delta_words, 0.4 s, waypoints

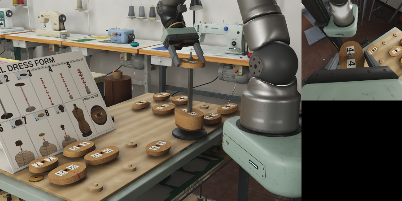R 123 234 1271, 30 70 -65, -91 1 -41, 79. Base. Camera 492, 0 27 96, 100 1 0

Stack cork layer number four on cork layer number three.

R down 93 tipaway 0 close 8 B500500500
